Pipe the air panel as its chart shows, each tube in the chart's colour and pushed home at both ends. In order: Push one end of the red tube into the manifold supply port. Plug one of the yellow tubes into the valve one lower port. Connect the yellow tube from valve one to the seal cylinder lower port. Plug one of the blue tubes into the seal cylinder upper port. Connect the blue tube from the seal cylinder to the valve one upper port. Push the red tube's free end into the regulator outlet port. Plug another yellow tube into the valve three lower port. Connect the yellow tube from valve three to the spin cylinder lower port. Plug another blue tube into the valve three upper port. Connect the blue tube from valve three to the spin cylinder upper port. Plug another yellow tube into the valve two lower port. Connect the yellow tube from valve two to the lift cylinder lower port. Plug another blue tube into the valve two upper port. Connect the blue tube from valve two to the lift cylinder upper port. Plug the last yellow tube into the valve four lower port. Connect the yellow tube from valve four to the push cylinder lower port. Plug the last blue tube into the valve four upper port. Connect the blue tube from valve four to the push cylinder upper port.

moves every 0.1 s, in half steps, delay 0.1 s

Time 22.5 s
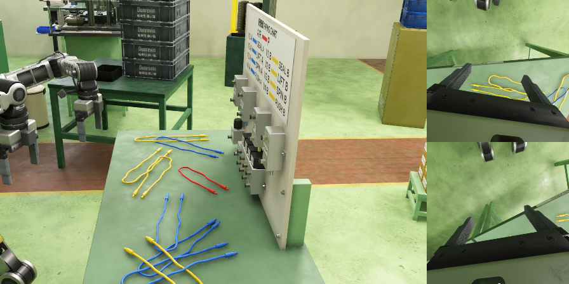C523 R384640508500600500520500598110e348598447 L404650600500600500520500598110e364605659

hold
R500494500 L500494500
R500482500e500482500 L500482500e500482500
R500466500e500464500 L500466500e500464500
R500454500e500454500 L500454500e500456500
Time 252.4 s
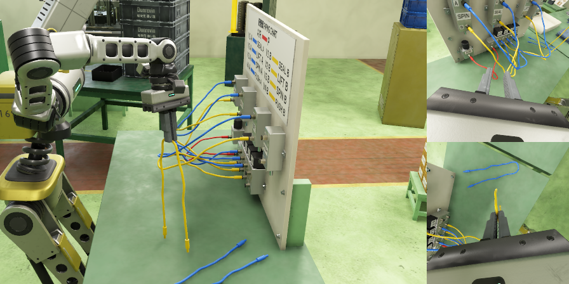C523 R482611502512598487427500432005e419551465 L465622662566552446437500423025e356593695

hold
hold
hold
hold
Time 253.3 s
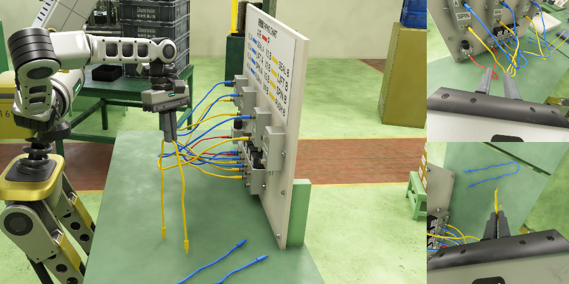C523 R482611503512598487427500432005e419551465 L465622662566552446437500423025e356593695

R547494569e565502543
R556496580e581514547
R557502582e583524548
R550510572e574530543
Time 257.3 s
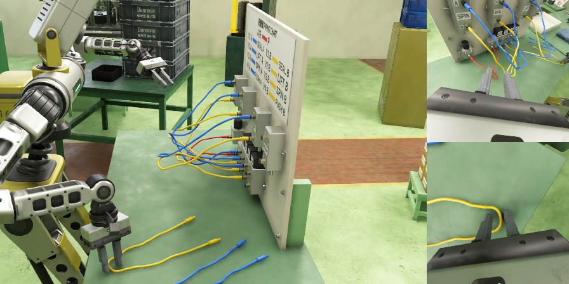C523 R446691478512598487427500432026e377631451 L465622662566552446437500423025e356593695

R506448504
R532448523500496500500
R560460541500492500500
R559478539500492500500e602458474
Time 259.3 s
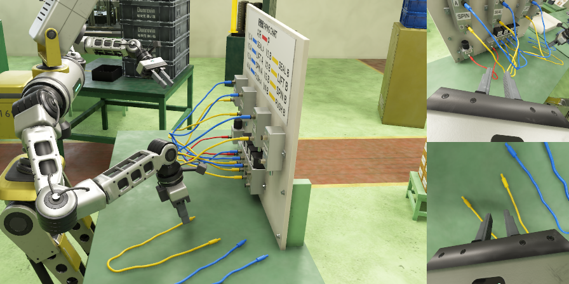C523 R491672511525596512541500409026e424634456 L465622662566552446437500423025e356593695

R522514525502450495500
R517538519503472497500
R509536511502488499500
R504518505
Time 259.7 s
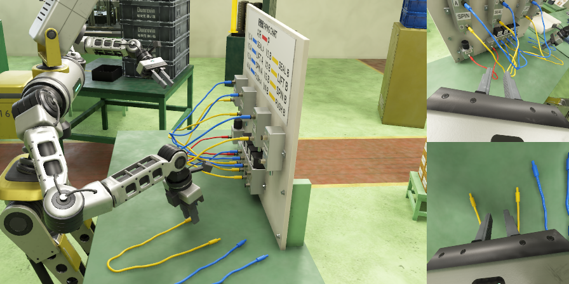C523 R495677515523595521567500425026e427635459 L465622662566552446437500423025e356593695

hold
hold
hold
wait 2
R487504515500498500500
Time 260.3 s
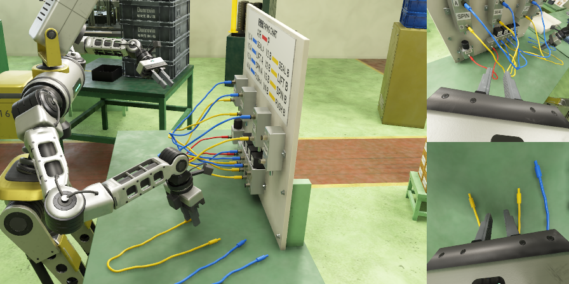C523 R495678516523595521567500426026e427636459 L465622662566552446437500423025e356593695

R475510531500496500500
R467516543499494498500
R466516546500494500500
R467514543500496500500
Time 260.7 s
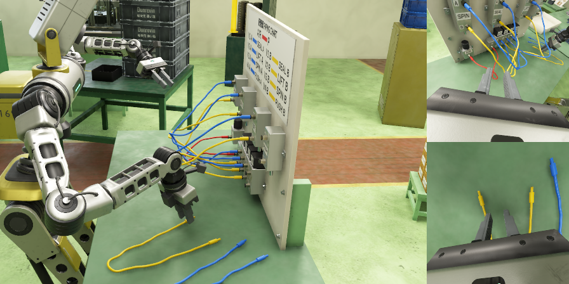C523 R490680523522595521570500428026e427638460 L465622662566552446437500423025e356593695

R473512537500496500500
R486508522
hold
R500500500
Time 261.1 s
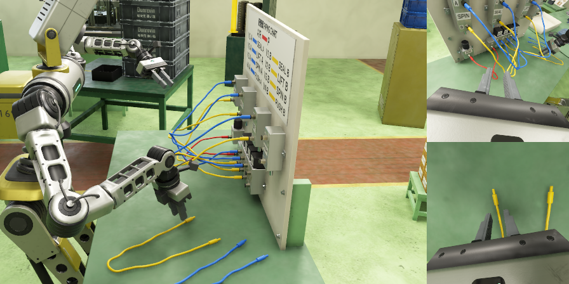C523 R486682529522595522571500430026e427641463 L465622662566552446437500423025e356593695

hold
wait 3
R504518505
R509536509
R507538510
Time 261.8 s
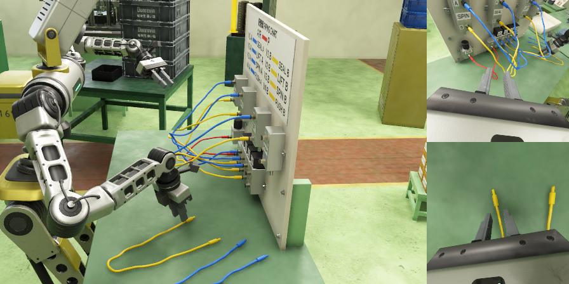C523 R486685530522595522571500430026e427641463 L465622662566552446437500423025e356593695

R504530505
R501520502
hold
hold
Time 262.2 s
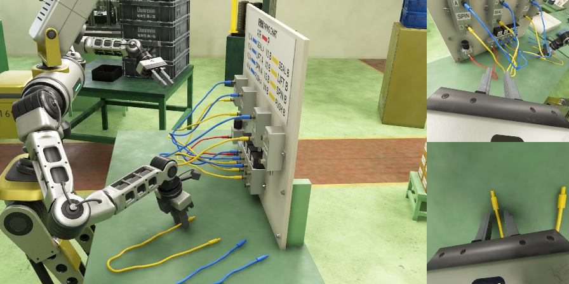C523 R487690531522595522571500430026e427644465 L465622662566552446437500423025e356593695

R500502500500500500474
hold
hold
hold
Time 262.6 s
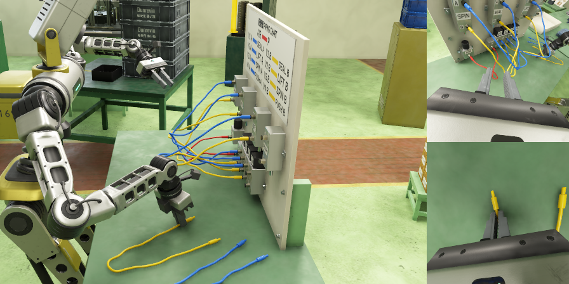C523 R487690531522595522571500430005e427644465 L465622662566552446437500423025e356593695

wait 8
R500474500502504504500
R499448503509508509500
R509448520522518521500
R522462538536530530500
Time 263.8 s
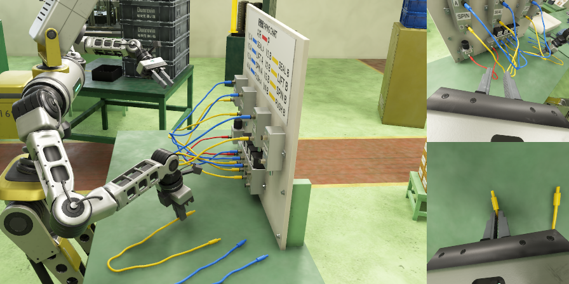C523 R487683532518595526568507427005e428643465 L465622662566552446437500423025e356593695

R531472550545536532500e516526536
R534478551549536531500
R534482551550536528500
R538480551550536523500
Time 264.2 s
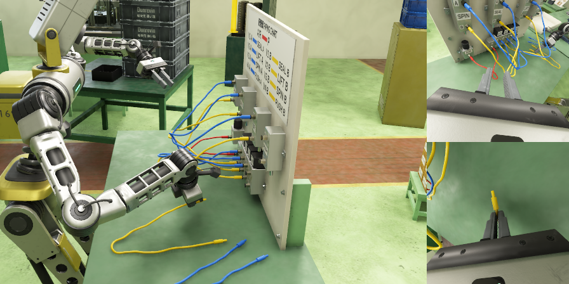C523 R494678542507584554541547422005e432647471 L465622662566552446437500423025e356593695

R542480554553536520500
R546482554553536515500
R557488553544530511500
R565496552534524507500
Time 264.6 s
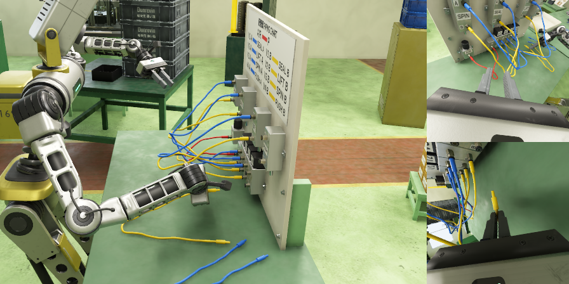C523 R503674553514559580513579440005e431654479 L465622662566552446437500423025e356593695

R560502545521516502500
R546506534509508500500
R525504517
R509502505500500500500
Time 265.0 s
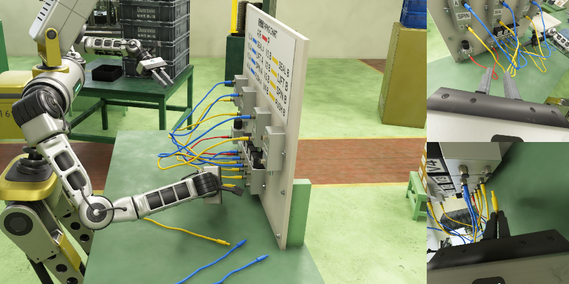C523 R515674562521548585506586450005e436656490 L465622662566552446437500423025e356593695

hold
hold
hold
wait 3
R519500503502500499500
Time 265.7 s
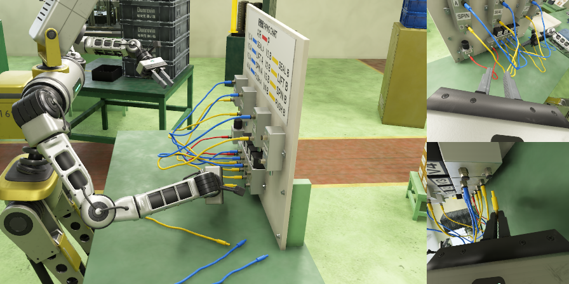C523 R515674562521548585506586450005e437656491 L465622662566552446437500423025e356593695

R535500504
R533500505499500498500
R523502503
R520500500
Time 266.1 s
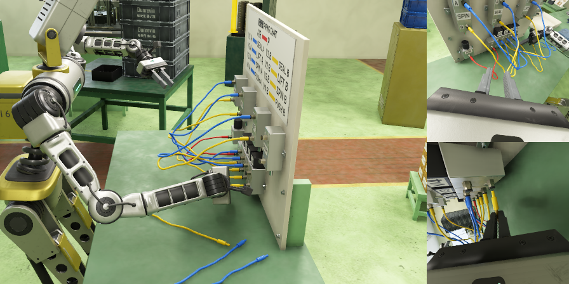C523 R521675563521547585507586450005e441654494 L465622662566552446437500423025e356593695

R518498501502502499500
hold
hold
R508498499
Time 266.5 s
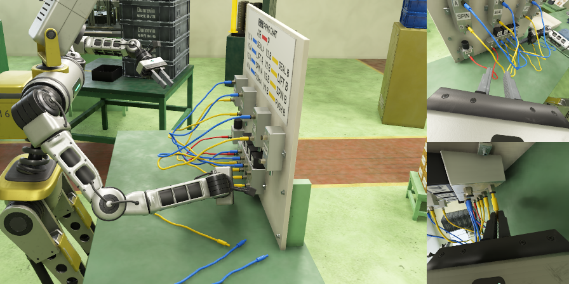C523 R523675563521547586507587451005e443653495 L465622662566552446437500423025e356593695

hold
hold
hold
hold
R518498501499504498500
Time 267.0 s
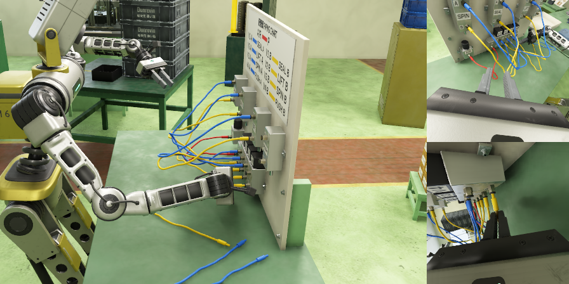C523 R523675563521547586507587451005e443653495 L465622662566552446437500423025e356593695

R526498499500506496500
R533496500500508496500
R539494498502510495500
R541494499501512493500
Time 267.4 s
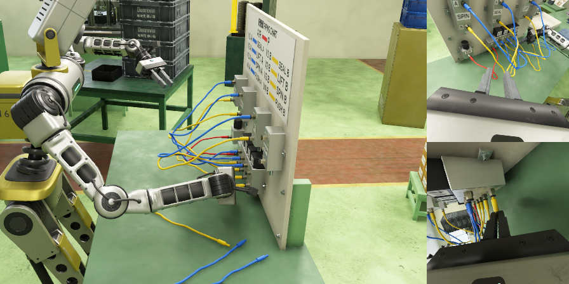C523 R525675563521548585507586450005e444652496 L464622662566551446437500423025e356593695

R539494498
hold
hold
hold
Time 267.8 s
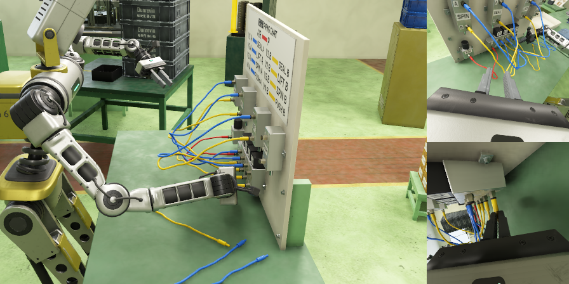C523 R526675563521547585507586450005e445651497 L464622662567551446437500423025e356593695

R536494497
R523494498502508495500
R510496498501506497500e495508502
R497498499500502500500
R489500500500500500500
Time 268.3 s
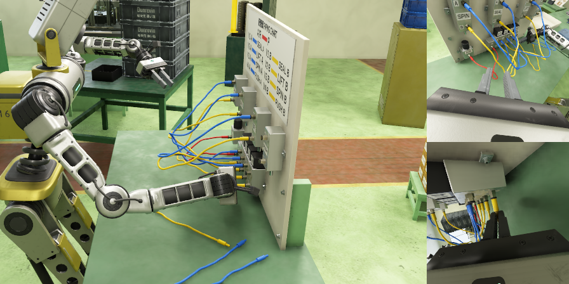C523 R525675563521547586507587450005e445652497 L465622662566552446437500423025e356593695

R491500500
hold
R500500500
R503500501
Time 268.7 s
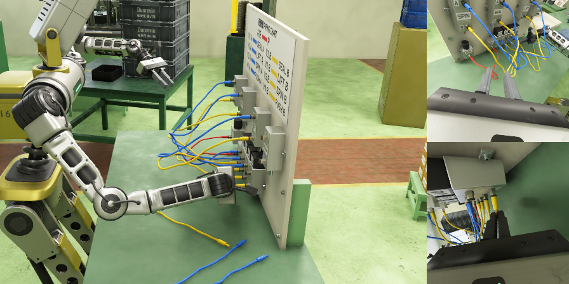C523 R525675563522547585507587450005e443653497 L465622662566552446437500423025e356593696

hold
hold
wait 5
R500500500500500500521
hold
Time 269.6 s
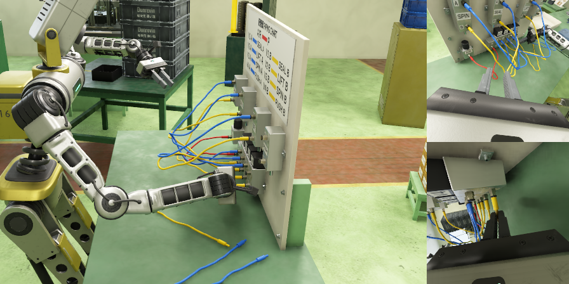C523 R525675563521547586507587450005e444653497 L465622662566552446437500423025e356593695

hold
hold
hold
R499498498
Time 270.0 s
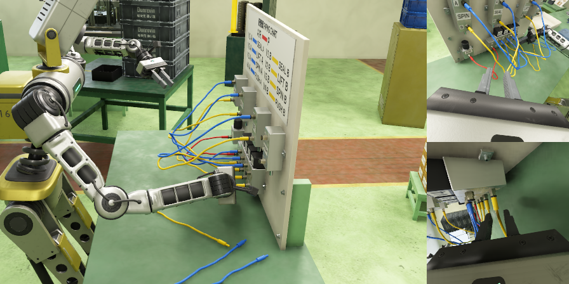C523 R525675563521547586507587450026e444653497 L465622662566552446437500423025e356593695

R497490484
R491478460
R485466437496504500500
R480454421486512498500
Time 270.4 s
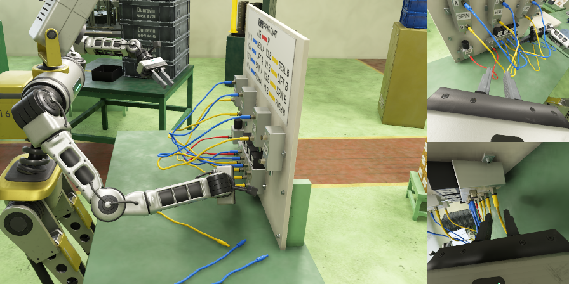C523 R524671558522548585507586450026e443653494 L465622662566552446437500423025e356593695

R472460414472522495500
R463478414457534493500e447486416
R454494418449542494500e447484425
R449500420448544497500
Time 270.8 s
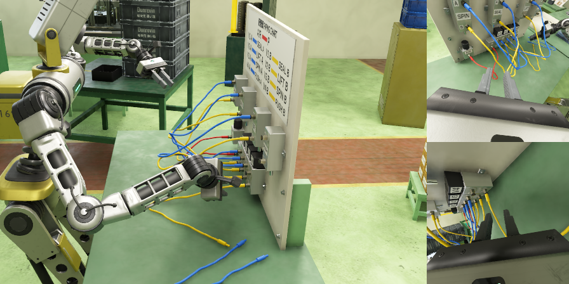C523 R516665539539566564497571429026e434650477 L465622662566552446437500423025e356593695

R445506417448544502500
R443508414446544507500
R442508414446544511500
R442506416448544515500
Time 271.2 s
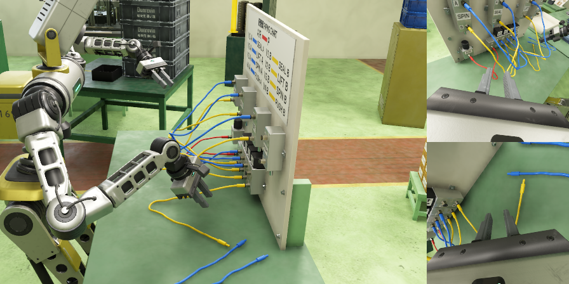C523 R504666521552584518469538413026e426645465 L465622662566552446437500423025e356593695

R451516426453542517500e523478498
R470534439458538519500e534476502
R489550452470528516500e529476500
R503558468486514508500e509480491
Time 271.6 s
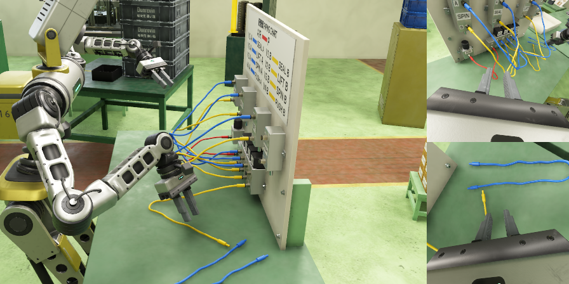C523 R495669507542588479444507418026e430640464 L465622662566552446437500423025e356593695

R506548480e496490491
R505524491
hold
hold
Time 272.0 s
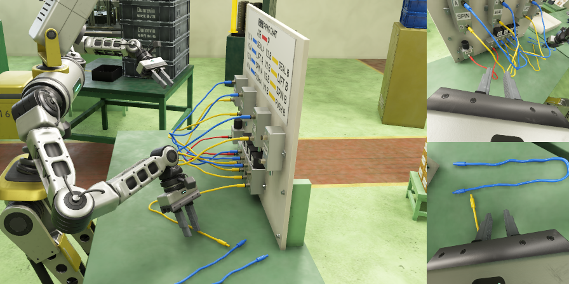C523 R496679502537588471439500421026e430637462 L465622662566552446437500423025e356593695

hold
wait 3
R514504516
R529510531e534508531
R540512541498502501500e546502538
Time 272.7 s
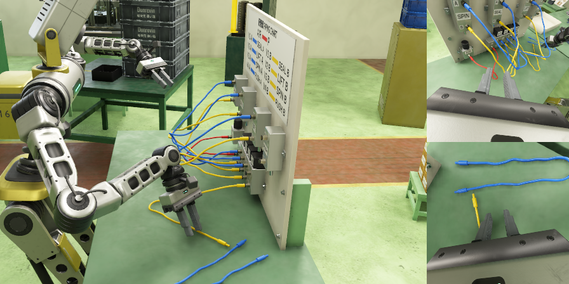C523 R498679505537588472439500421026e431638464 L465622662566552446437500423025e356593695

R543512542e549496539
R540512539e542494536
R535510533e532498532
R520504520
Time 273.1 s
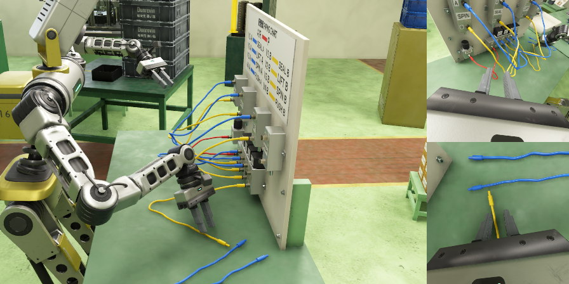C523 R507682513537588470438499422026e441638472 L465622662566552446437500423025e356593695

hold
R500500500
hold
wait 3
R507516492
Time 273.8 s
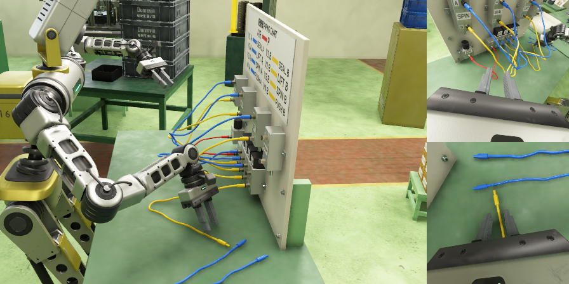C523 R509682515537588471438500421026e444638474 L465622662566552446437500423025e356593695

R516532486
R515538489
R509532496502500499500
R504520498
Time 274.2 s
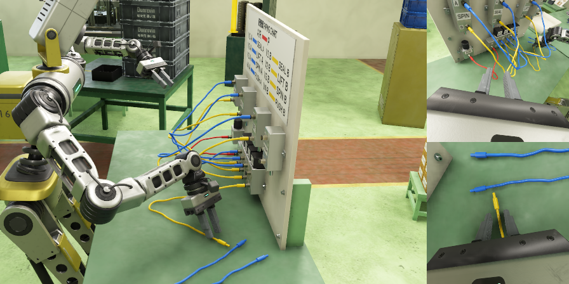C523 R511688513537588470438499422026e443639475 L465622662566552446437500423025e356593695

hold
hold
R500502500500500500474
hold
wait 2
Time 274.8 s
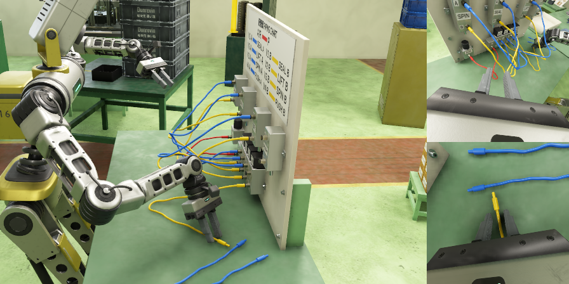C523 R512690512537588471438500422026e443640475 L465622662566552446437500423025e356593695

hold
hold
hold
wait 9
R493474508
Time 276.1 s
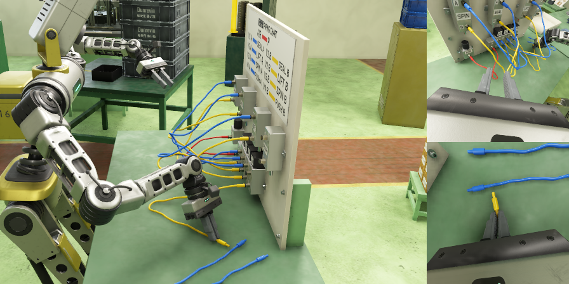C523 R512690512537588471438500422005e443640475 L465622662566552446437500423025e356593695

R485444516500496500500
R490414516500486500500
R498398514500472500500
R508384512500456500500
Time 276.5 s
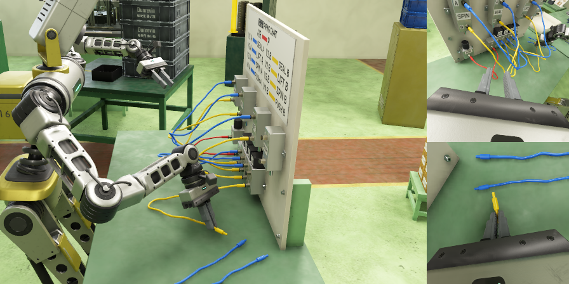C523 R510679515539588473442500419005e444637473 L465622662566552446437500423025e356593695

R516378510500446500500
R520376511500444500500
R520378511500444500500
R525384511500444500500
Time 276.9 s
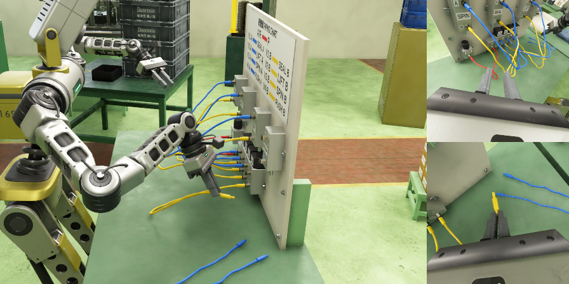C523 R512653517546588489475500403005e446626468 L465622662566552446437500423025e356593695

R532400512500450500500
R544442511500468500500
R550482508500486500500
R535500504
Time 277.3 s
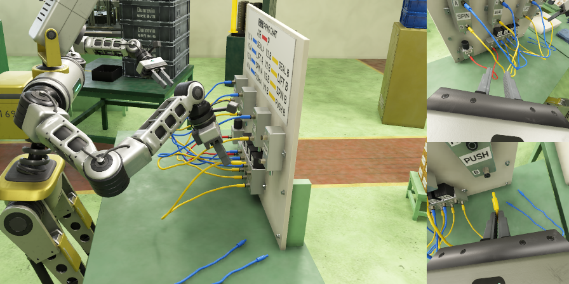C523 R518633519547588504508500400005e450617469 L465622662566552446437500423025e356593695

hold
hold
hold
hold
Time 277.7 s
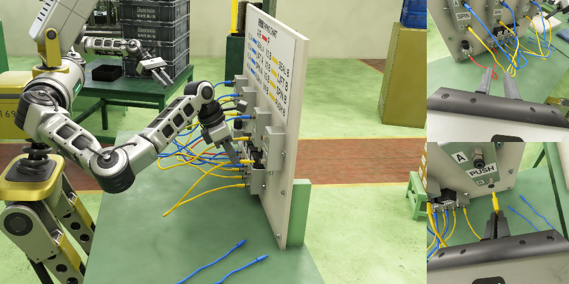C523 R524632520547588506512500401005e452616471 L465622662566552446437500423025e356593695

hold
hold
hold
hold
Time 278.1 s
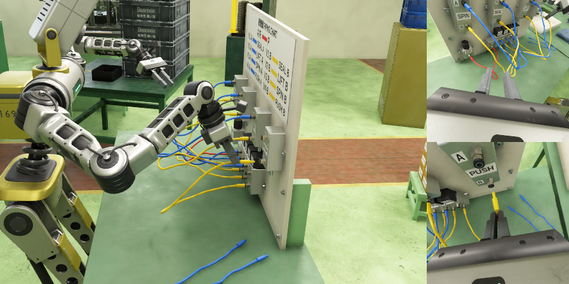C523 R524632520547588506511500401005e452616471 L465622662566552446437500423025e356593695

hold
hold
hold
hold
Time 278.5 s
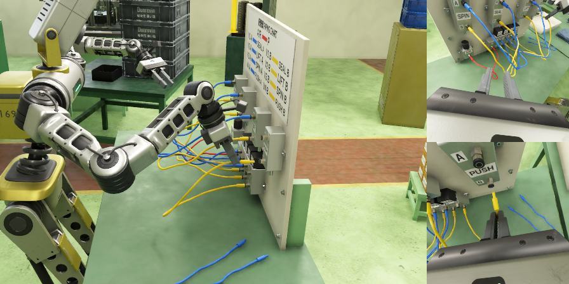C523 R524633520547588506511500401005e452616471 L465622662566552446437500423025e356593695

hold
hold
hold
hold
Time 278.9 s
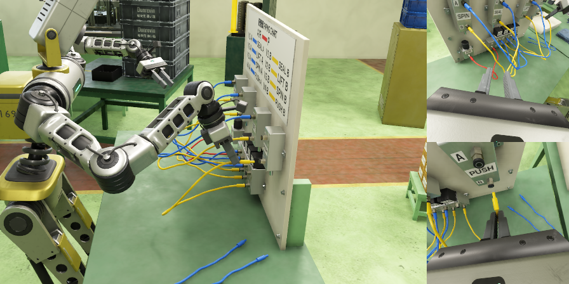C523 R524633520547588506511500401005e452616471 L465622662566552446437500423025e356593695

hold
R511500504499498503500
R518500505498496505500
R520500504
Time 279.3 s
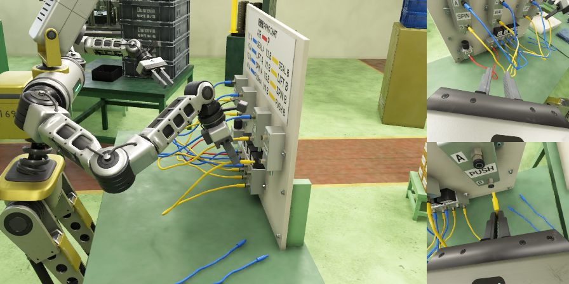C523 R525633520546588506512500401005e453616472 L465622662566552446437500423025e356593695

R516500502
R514498502
R513498501
R511500500501502497500
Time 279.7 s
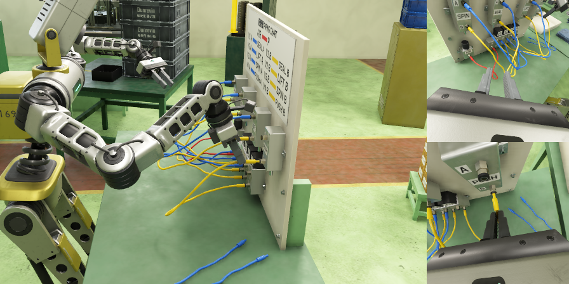C523 R528632521544589506513500401005e455615475 L465622662566552446437500423025e356593695

hold
R506500499
hold
hold
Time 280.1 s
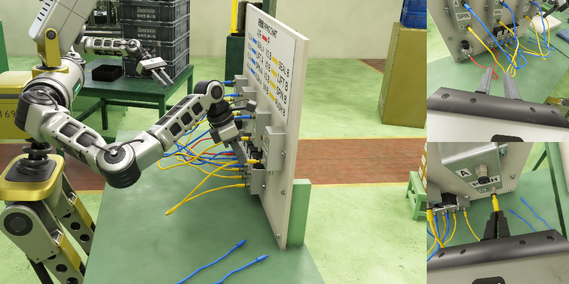C523 R529632521545589506513500401005e455615475 L465622662566552446437500423025e356593695

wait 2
R516500502
R525500502500500496500
R529498502501500493500
R536498501502502490500
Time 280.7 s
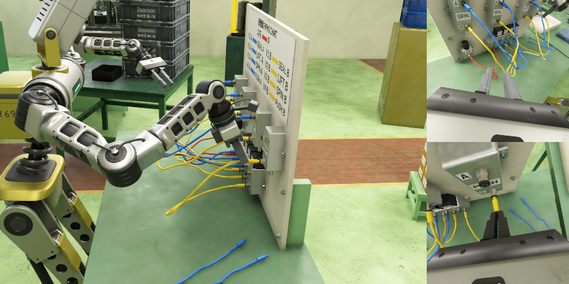C523 R530632521544589506513500401005e456615476 L465622662566551446437500423025e356593695

R540500502
R536502501502502490500
R531500501501502488500
hold
